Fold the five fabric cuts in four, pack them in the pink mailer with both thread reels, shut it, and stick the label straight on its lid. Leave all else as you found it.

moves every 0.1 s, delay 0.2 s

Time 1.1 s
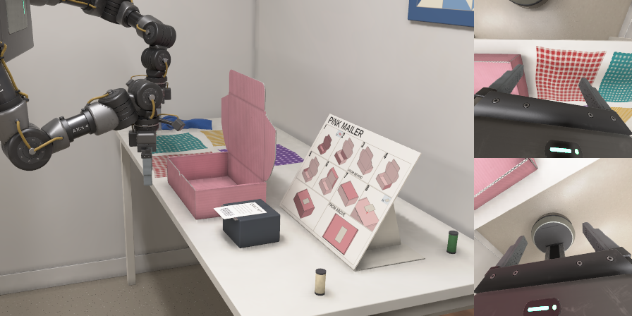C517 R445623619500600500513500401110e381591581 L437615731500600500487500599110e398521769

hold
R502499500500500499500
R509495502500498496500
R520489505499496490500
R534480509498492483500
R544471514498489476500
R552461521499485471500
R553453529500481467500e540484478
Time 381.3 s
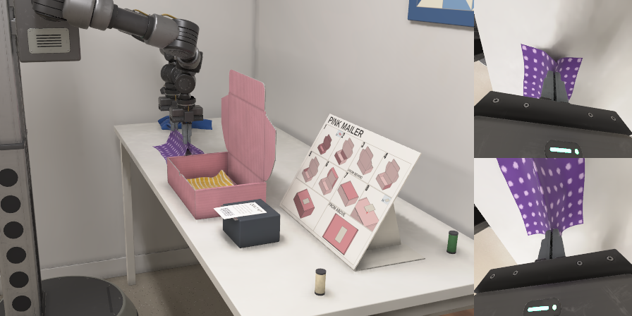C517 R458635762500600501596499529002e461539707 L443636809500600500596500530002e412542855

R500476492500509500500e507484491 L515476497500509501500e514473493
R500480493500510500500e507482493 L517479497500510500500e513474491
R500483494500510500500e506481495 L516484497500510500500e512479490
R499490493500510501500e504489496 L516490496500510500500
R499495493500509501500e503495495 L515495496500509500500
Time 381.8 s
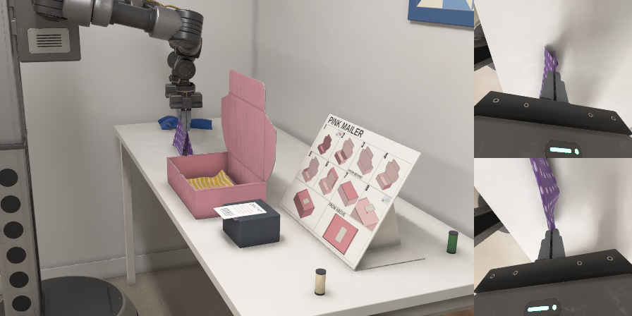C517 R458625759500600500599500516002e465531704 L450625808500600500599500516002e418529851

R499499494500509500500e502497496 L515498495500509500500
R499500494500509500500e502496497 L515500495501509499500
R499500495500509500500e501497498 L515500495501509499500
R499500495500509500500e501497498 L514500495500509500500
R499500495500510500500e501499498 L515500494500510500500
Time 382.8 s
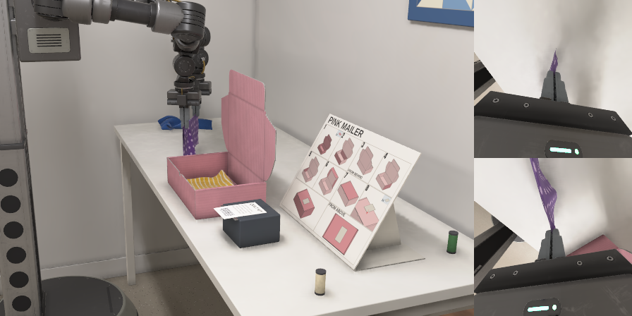C517 R457623753500600500598500481002e466529699 L466623802499600500598501481002e426526837

R499501496499510501500 L516501492500510500500
R499501496499510500500 L516501491500510500500
R499501497500510500500 L515501491500510499500
R498502497500509500500 L513502492500509499500
R498502498500508500500e501498498 L512501493500508500500
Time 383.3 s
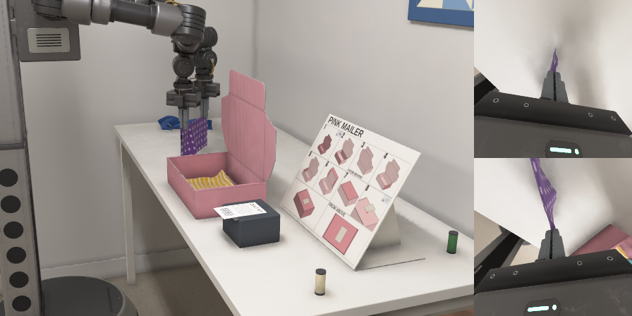C517 R457624751500600500594500466002e466531697 L473624798499600500594501466002e430526828

R498501498500507500500 L511501493500507500500
R499501498500506500500e501494501 L509501494501506500500
R500501498500505500500 L508501494501506499500
R500501499500504500500 L506501495500505499500
R499501499500504500500 L505501497500504500500
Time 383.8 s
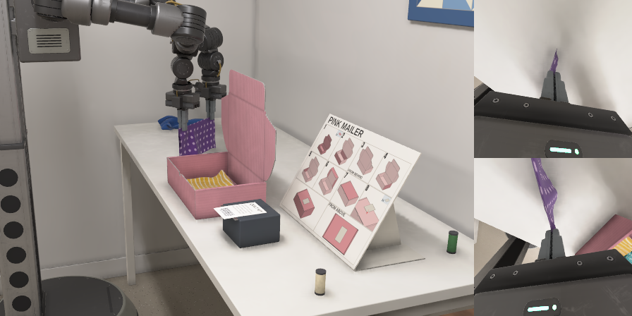C517 R456624750500600500589500454002e467529697 L479625795499600500589501454002e432526820

R499500499500503500500 L503501499
L502500499500501500500
R500500500 L501500499
hold
hold
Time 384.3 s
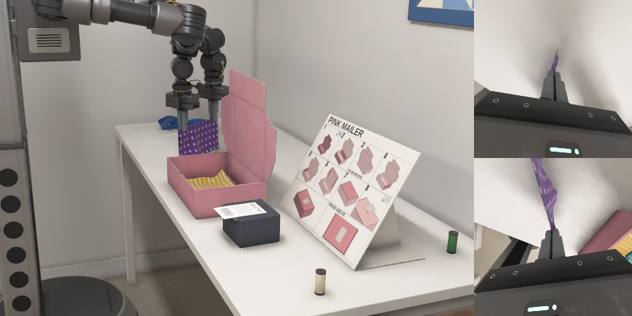C517 R456625750500600500587500450002e467530696 L481625793500600500587500450002e432527817

hold
hold
hold
R499500500 L499500500
R498501500 L498501501
R496503501 L497502502
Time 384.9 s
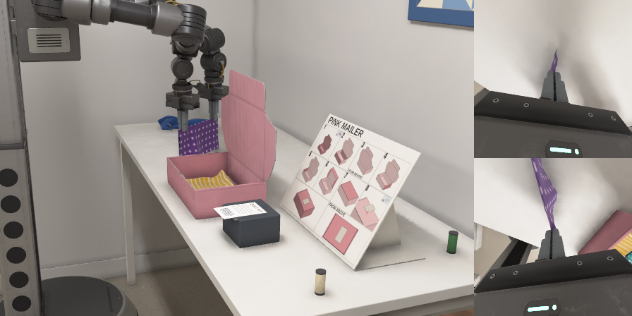C517 R456625750500600500587500450002e467530696 L481625793500600500587500450002e432527817

R495505503499500499500 L495504503500500499500
R493506504 L494506504
R492507505499500499500e497502511 L492507505499500499500
R491509505499501498500 L490509505499500498500
R489510506499500498500 L489510506499500497500
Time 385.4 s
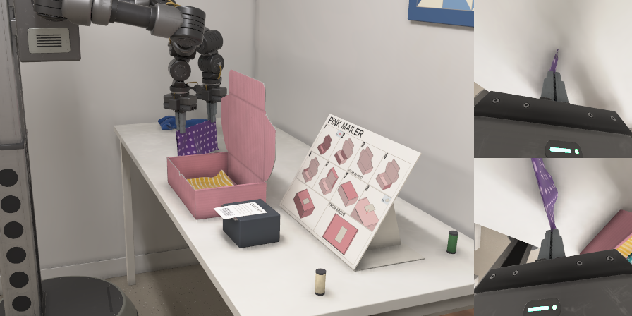C517 R453628752501600499587499450002e466532699 L478628795501600499587499450002e431528821

R488511506498500497500 L489512506499500497500
R488512506498500497500 L489512507498500497500
R488513506498500497500 L488513507498500497500
R488513507498500497500 L488513507497500497500
R488513507498500496500 L488513506498500496500
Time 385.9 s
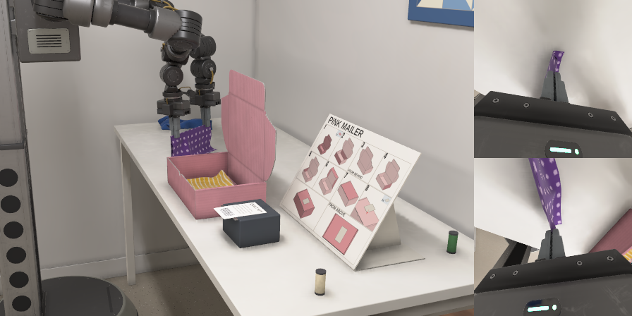C517 R447634755506600496586493450002e462536707 L472634798506600497587493450002e428531831

R489513506498500496500 L488513507498500496500
R488513506498500496500 L488513507498500496500
R488513506498500496500 L489512507497500496500
R488512507498500496500 L488512507498500496500
R487512507498500496500 L487512507498500497500
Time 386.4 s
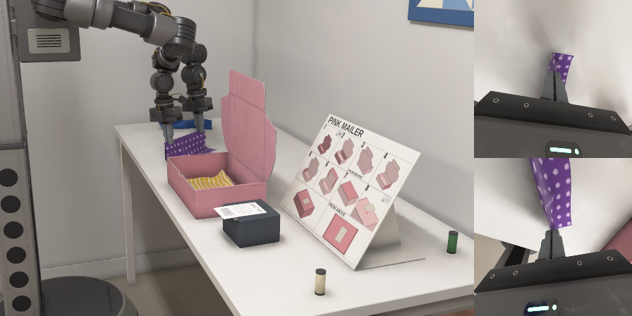C517 R442640758513599493586485451002e457542716 L466640801513599493586485451002e422536841

R488512507498500496500 L488512507498501497500
R487512507498500497500 L488512507498501497500
R487512507498500497500 L487512507498500496500
R487511507498500497500 L488511507498500496500
R487511507498500497500 L487511507498500497500
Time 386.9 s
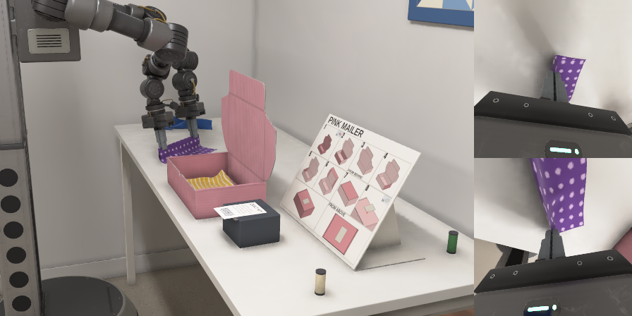C517 R435647762518598489585479451002e449547724 L460646805518598490585479451002e416540849

R488510506498500497500 L488510507498500497500
R489509506499500497500 L489509506
R491507505499500497500 L490508506499500498500
R492506504 L493506504499500498500
R494505503499500499500 L494505504
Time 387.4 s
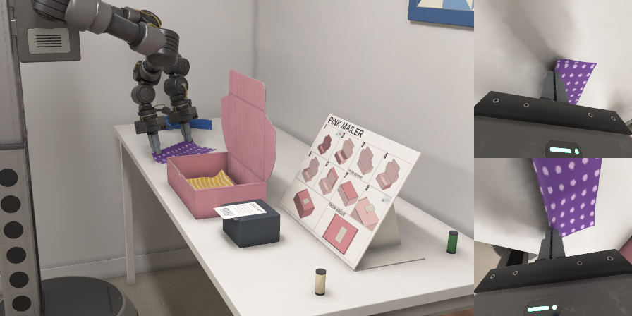C517 R430651765523597487584474452002e442552731 L455651808522597487584475451002e410544856

R496503502 L496503502
R497502501 L497502501500500499500
hold
hold
hold
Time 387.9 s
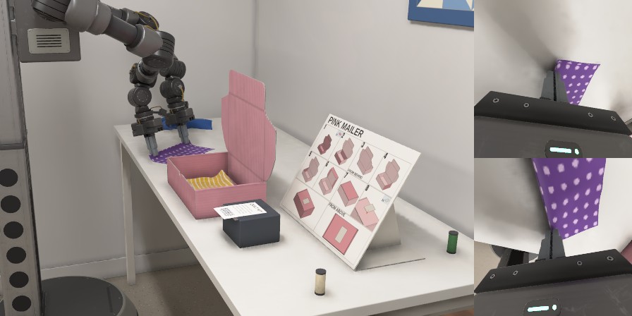C517 R429652766523596486583473452002e439553733 L453652809524596487583473452002e408545858

R500500500500500499527 L500500500500500500527
hold
hold
hold
hold
hold
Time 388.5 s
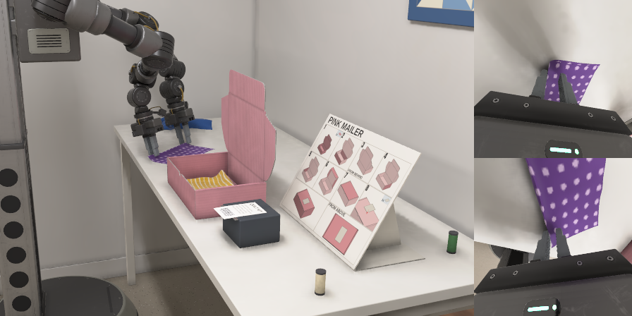C517 R429652766524596486583472452028e439553733 L453652809524596487583473452029e408545858

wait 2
R499498500500500501500 L500498500
R498496500501500501500 L499496501500500501500
R498492501502500502500e506492499 L499492502501500502500
R498488501502500503500 L498488501502500504500
R500485500502500504500 L499485500503499505500
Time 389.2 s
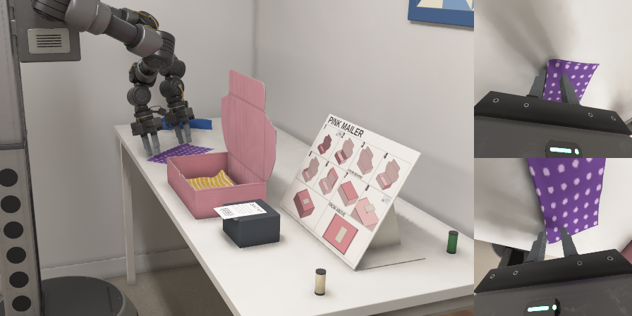C517 R428651766523597487584474452029e440552733 L453651809523597487584474452029e408544858

R502485498503499506500 L500484500503498505500
R506485497504496506500 L500485498503497506500
R511485495504494506500 L501485497503495507500
R512487495503493506500 L501487497503493506500
R511491495502494505500 L501490498503494505500
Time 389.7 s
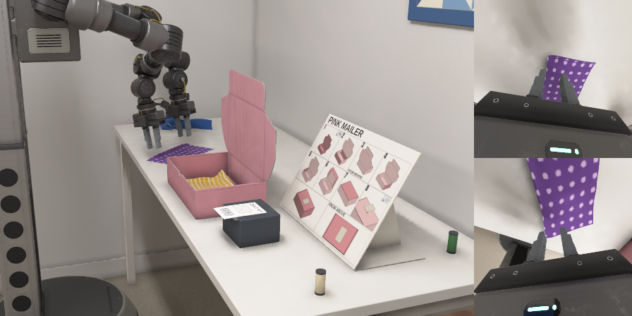C517 R431643765514599494588485455029e449546726 L453643809513599493588485456029e413539855

R507494497501496503500 L500495499502496503500
L500498500
hold
hold
hold
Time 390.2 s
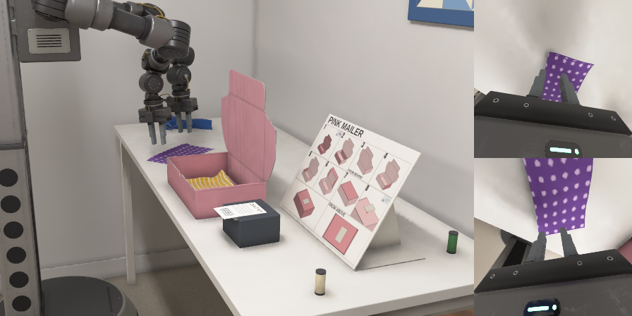C517 R433641764510599496591489460029e453543721 L453641809510599496591489460029e416537852

R501500499500499501540 L500500499500499500540
R503500499500498501540 L499499499500498501540
R506499499501496501540 L497498499500496501540
R507499499501493501500 L496498499500494502530
R510498498502491502500 L495498499500491502500
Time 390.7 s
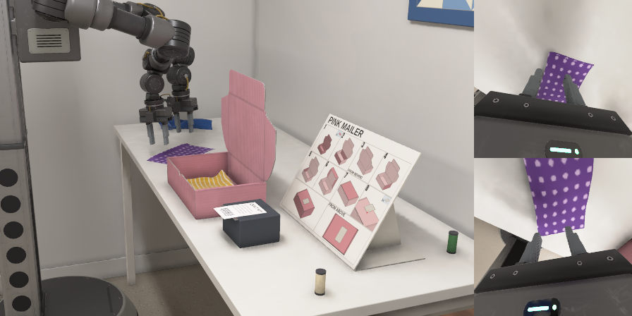C517 R434641764509600497592490462062e454543720 L452640808509600496592490462058e416537852

R513498498502488502500 L494498498500489503500
R517497498502486503500 L492498498499486503500
R519498499502484503500 L491498496499484504500
R520498500502483503500 L490498496499482504500
R519498501502482503500e508488490 L491498494499482504500
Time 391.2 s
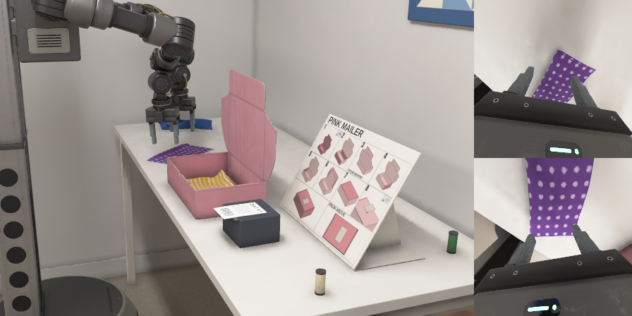C517 R442640763505600502599495485073e458540714 L449639807504600496599495485073e415538852

R519498503502481503500 L491498493498482503500
R518499504502481503500 L491499492498482503500
R517500505502481502500 L491500492498481502500
R515500506503482501500 L492500491498481501500e498504501
R514500507503482501500 L493500490498481500500
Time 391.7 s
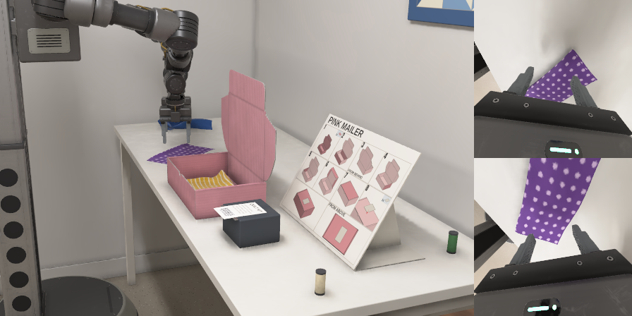C517 R450639765499600505599500515073e461535711 L445639804501600494599500515073e414541852

R513500507502482501500 L494500489498482500500
R512501509502481501500 L495501488498482499500
R510502510502481501500 L495503488498482499500
R508503510502481501500 L496504488498481499500
R507504510503482501500 L497504487497481499500
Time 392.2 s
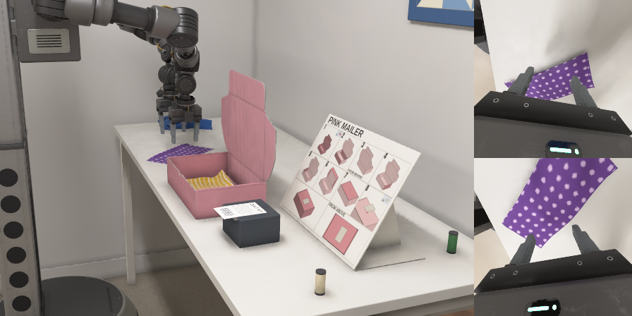C517 R457640769495600508589501546073e460534714 L442639798504600492589500545073e413544853

R506506510503482501500 L498505487497482498500
R504506511503482501500 L500506487498482498500
R503507510502482501500 L501508487499482498500
R503508509502483502500e491512511 L502508488498483498500
R501510508501485502500e489517509 L502509489498485498500
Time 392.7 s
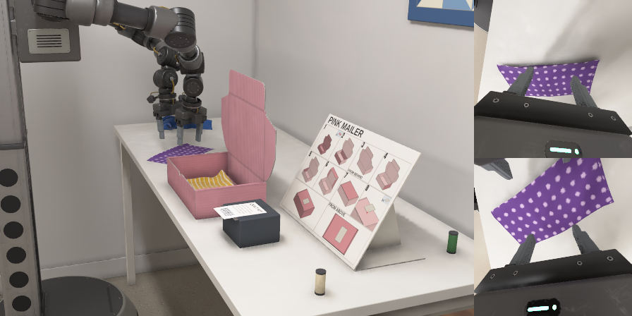C517 R460642774490599510570500571073e457535719 L441642792510599490570500572073e411550850

R500511507501487501500e489517509 L502511491499487499500
R499513505501489501500e489515510 L502513493499489499500
R500513503501492501500e489514509 L502513495499492499500
R500510503501495500500e492511507 L501510497500494499500
R499507502500497500500e493508504 L501507498
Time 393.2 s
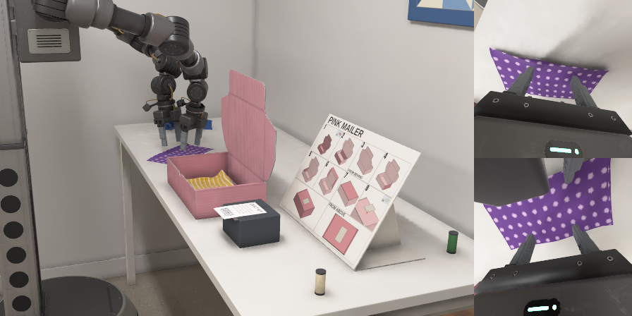C517 R460649777484598509552500585073e452543724 L442648788514599491552501585073e410556847

Re496506502
R500501500500499500500 L500501499
hold
R500500500
hold
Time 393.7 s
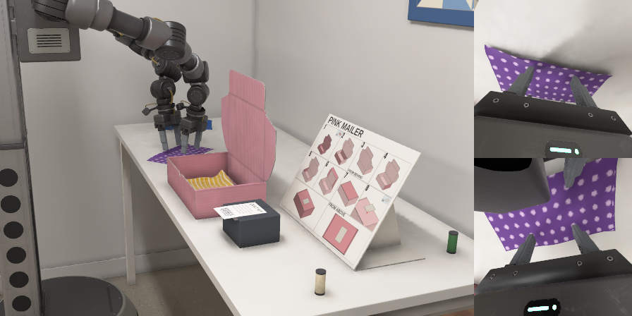C517 R460650778484598509550500587073e450545725 L442650787514599491551500586073e410558846

R500501500 L501502500500499500500
R500504499 L501505500499499499500
R500508499500500499500 L502508499
R500509499500501499500 L502509499
R500507499 L502507498
L500504499
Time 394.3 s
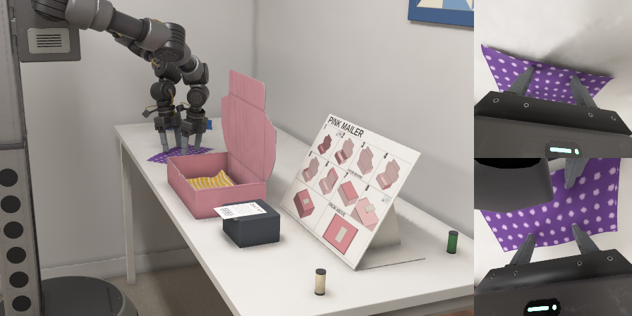C517 R460653777485599509551500586073e449547726 L443653787515598491550500587073e409559845

R500501499
hold
hold
R500501500 L500500500
R500502500 L501501500
R500503500 L501503499
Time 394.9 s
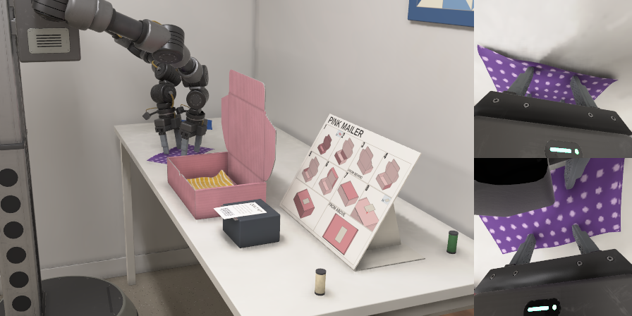C517 R460654777485599509551500586073e448548726 L443654787515598491550500587073e409560845

R500503500 L500503499
R499503500 L500503500
R499503500 L500503500
L500503500
hold
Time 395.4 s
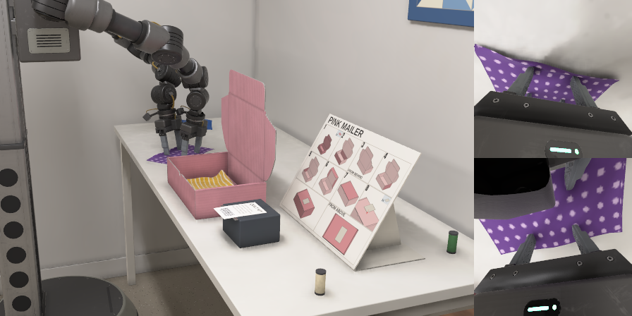C517 R460655777486599509551500586073e447549726 L444655787516598491550500587073e409561845

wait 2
R499503501500500500490 L500503500500501500490
R499503501500500500490 L500503500500501500490
R499503500501500500490 L500503500500500500490
R500503500501500500490 L500503500500500501490
R500503500500500501490 L500503500500500501490
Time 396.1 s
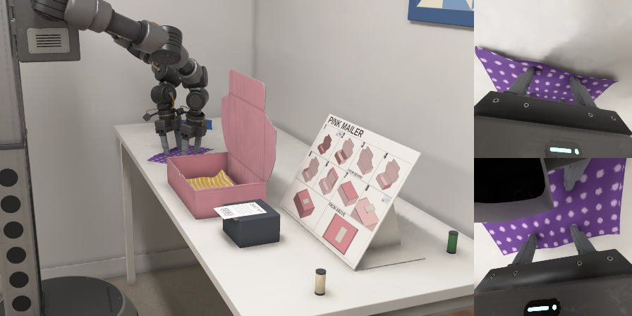C517 R460655777486599508551500586063e447549727 L444655787516598491550500586063e409561844

R500503500500500501490 L500503500500500500490
R500503500500500500490 L500503500500500500490
R499504500500500500490 L500503501500500500490
R499503500500500500490 L500503501500500500490
R499503500501500500490 L500503501500500500490
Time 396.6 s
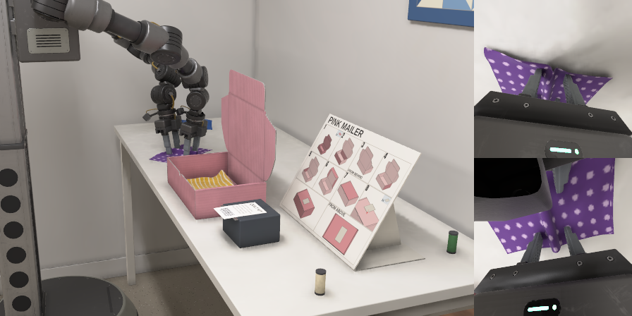C517 R460655777486599508551500586041e447549727 L443655787516598491550500587035e409561844

R500503500501500500490 L500503500500501500490
R500503500500500500490 L500503500500501500490
R500503500500500500490 L500503500500500501490
R500503500500500500490 L500503501500500501492
R500503500500500501493 L500503501500500500493
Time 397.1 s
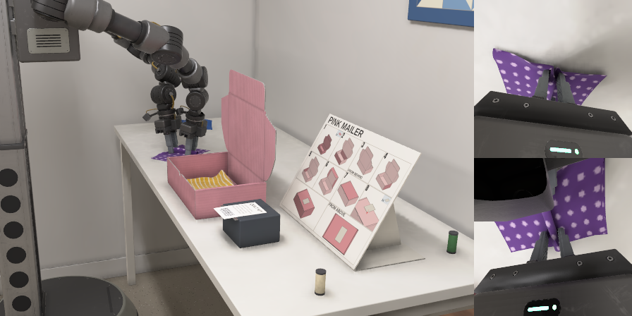C517 R460655777486599509551500586015e447549726 L443655787516598491551500586014e409561844

R500503500500500501494
L500504500
hold
L500503500
R500504500
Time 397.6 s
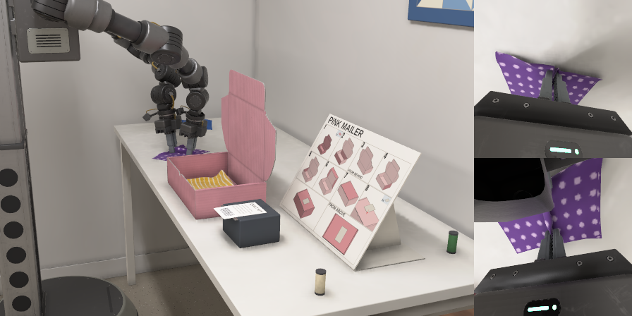C517 R460655777485598509551500586003e447549726 L444655787516598491550500586006e409561844

hold
hold
R500503499
hold
hold
L500504500
hold
R500504500 L500503500
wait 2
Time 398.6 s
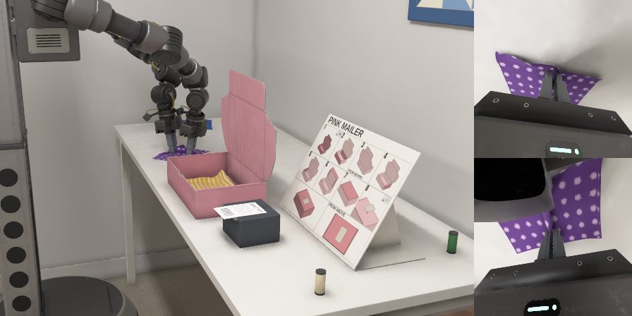C517 R460655777485598509551500586003e447549726 L444655787516598491550500586006e409561844

R500503499
hold
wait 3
R500504500
hold
R500503499 L500504500
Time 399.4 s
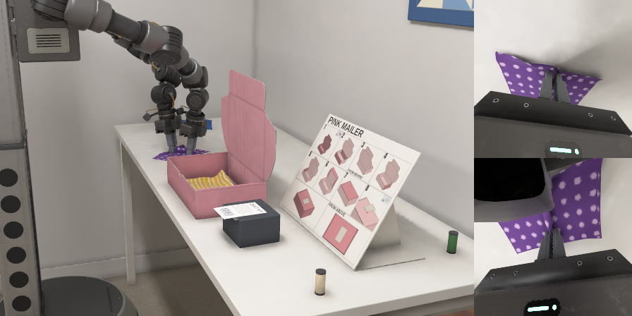C517 R460655777485598509551500586003e447549726 L444655787516598491550500586006e409561844

hold
hold
R500504500 L500503500
hold
R500503499
hold
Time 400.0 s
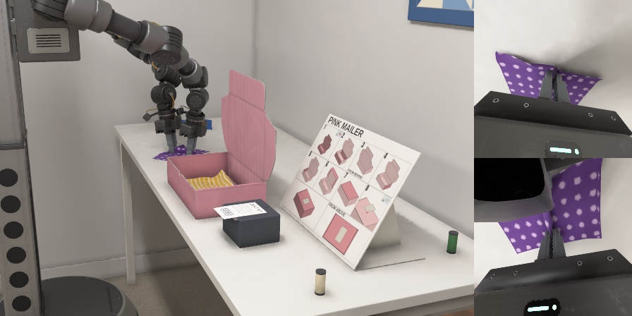C517 R460655777485598509551500586003e447549727 L444655787516598491550500586006e409561844

hold
hold
R500504500
hold
hold
R500503499 L500504501
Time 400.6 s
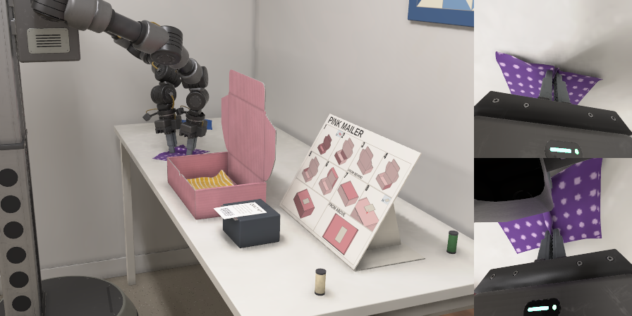C517 R460655777485598509551500586003e447549727 L444655787516598491550500586006e409561844

hold
hold
hold
R500504500 L500503500
hold
hold
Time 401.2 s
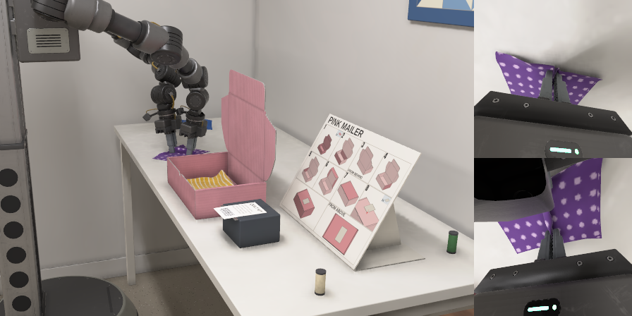C517 R460655777485598509551500586003e447549726 L444655787516598491550500586006e409561844

R500503499
L500504500
hold
R500504500
L500503501
hold
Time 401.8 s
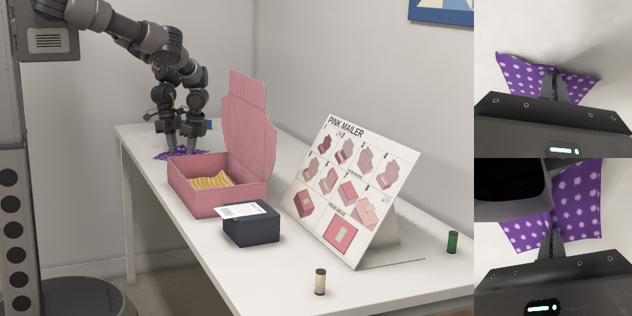C517 R460655777485598509551500586003e447549726 L444655787516598491550500586006e409561844

R500503499
L500504500
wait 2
R500501500 L500502500
R500498500 L500499500501500501500
R500493500 L500494500
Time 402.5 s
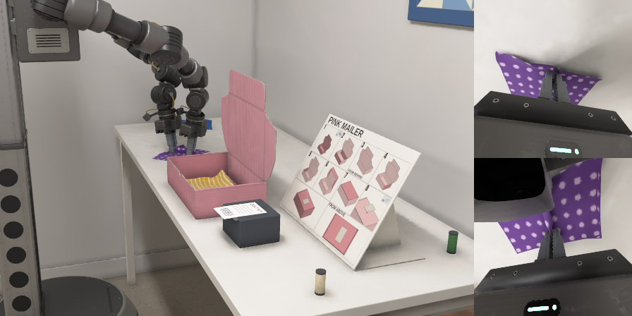C517 R460655777485598509551500586003e447549726 L444655787516598491550500586006e409561844

R500488499 L501489500500500500495
R500486499 L500486500500500500500
R499486500 L500486500
R499487500 L500486499
R500487500 L501487500
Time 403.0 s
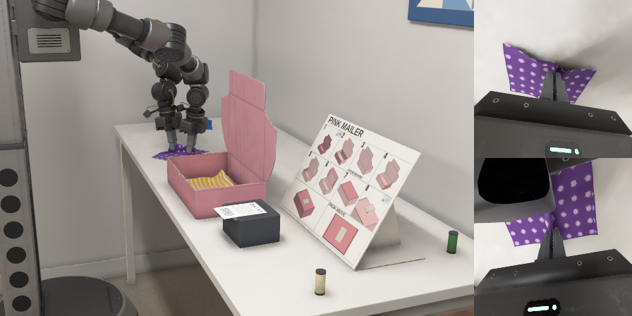C517 R459650777485598509551500586003e451545724 L444650787515599492550500586003e410558845

R500490500 L500490500
R500493500 L500493500
R499496500
hold
hold
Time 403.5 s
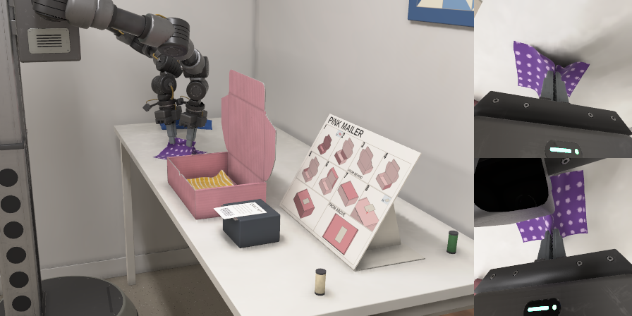C517 R459645777485598509551500586003e453542722 L444645787515599492550500586003e411556846

hold
R500499500 L500499500500501500500
R500497500 L500497500
R500494500500501500500 L500493500500502500500
R500491499 L500490499
R500488499 L500487499
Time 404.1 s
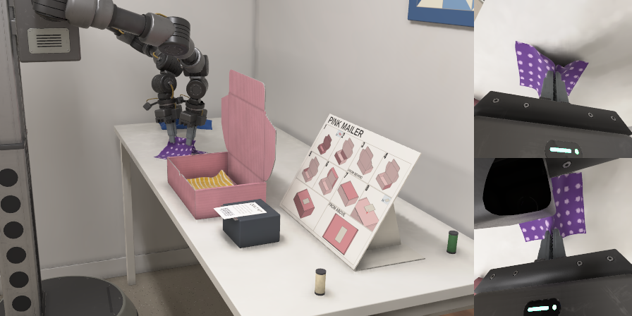C517 R459644777485598509551500586003e453541722 L444644787515599491552500586003e411555846

R501485498 L500485498
R500482498 L500482497
R500480496 L500480496
R501478495 L500478495e509484499
R501477494 L501478494e512478498
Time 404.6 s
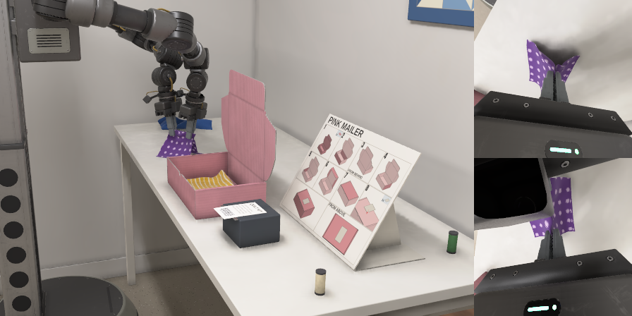C517 R460635776485599509552500586003e457535719 L444635786515599491552500585003e413551847

R501477492 L501477492e514475495
R501478488500501500500 L501478489500501500500e514477493
R501478485 L502478486500502500500e515476490
R501479482500502500500 L502479483500503501500e516474487
R501479479500503500500 L502479480500503501500e515477484
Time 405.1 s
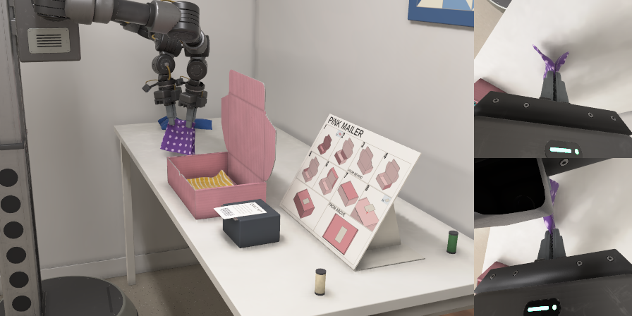C517 R460624771486599509553500585003e462528711 L445624781515598491553500585003e420540844

R501481477500504501500 L502481479500503500500e514479482
R501483476500503501500 L502483478500503500500e514478481
R501485476499503500500 L503485478500504500500e513479480
R501487476499503500500 L503487478500504500500
R502488477500503500500 L503488478500503500500
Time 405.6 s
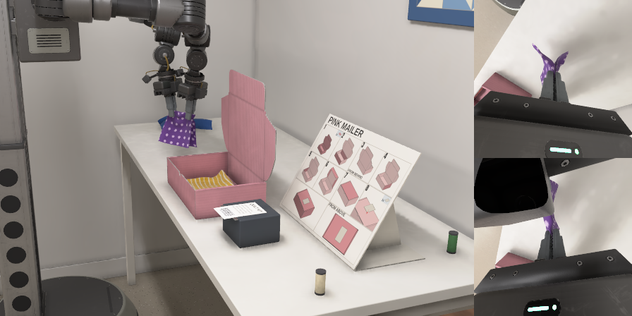C517 R461616760486599510557500582003e468521698 L446616771514599490558500582003e427529835

R502490477500503501500 L502490478500503500500
R502491476500503501500e504490475 L503490477500503500500e509486477
R502491475500503500500 L503491477500503500500e509481477
R502492475500503500500 L503491476500503500500e508483476
R502492474500503500500 L503492476500503500500
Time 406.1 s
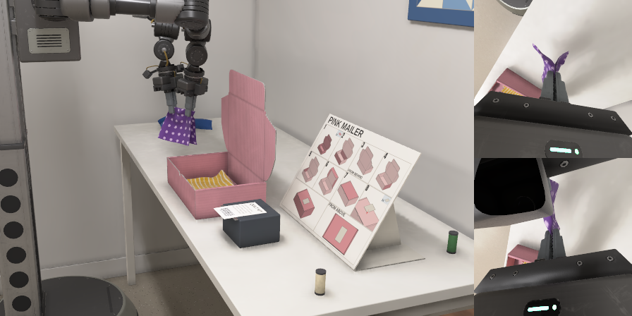C517 R462610747487599511562500579003e470517685 L447610759513599489562500578003e431522824

R502493474500502500500 L503493475500503500500
R502494475500502500500 L503494476
R502496477500502500500 L503496478500502500500
R502497480499502500500 L503497481500502500500
R502498482499502501500 L502498483499502500500
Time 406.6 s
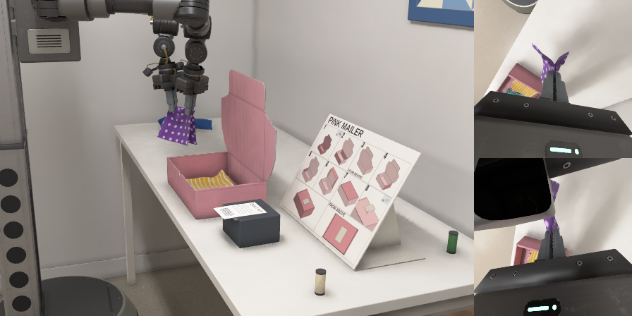C517 R463607736487598512565499576003e471515672 L449607748513599489565500576003e434519812

R501499486 L501498486499502500500
R501499489500501500500 L501499490
R500500493500501500500 L501500493500501500500
R501500495 L500500495
L500500498
